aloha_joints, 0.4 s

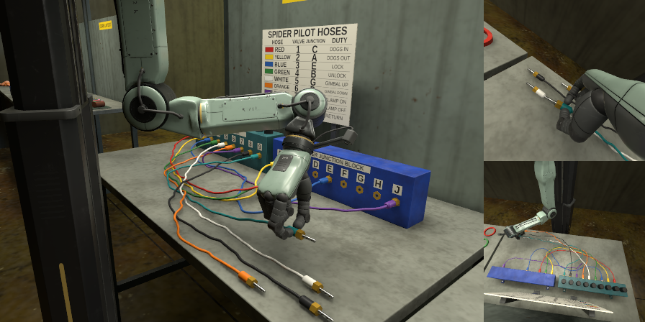R joints 20 -6 102 -32 -110 125, 331 -212 66, 14 -9 -99, -86 -51 -7, 0, tips 22 45 128, 24 76 130, 8 54 76, -14 51 68. Torso joints 813. Base. Camera 69 -822 415, 24 93 -29, 97 -25 0
[0.343, -0.111, 1.788, -0.552, -1.923, 2.188, 0.00, 0.022, 0.045, 0.128, 0.024, 0.076, 0.130, 0.008, 0.054, 0.076, -0.014, 0.051, 0.068, 0.813, 0.000, 0.000, 0.000]

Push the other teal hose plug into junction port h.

[0.261, -0.131, 1.858, -0.553, -1.843, 1.986, 0.00, 0.023, 0.054, 0.124, 0.025, 0.067, 0.127, 0.008, 0.054, 0.076, -0.014, 0.052, 0.067, 0.813, 0.000, 0.000, 0.000]
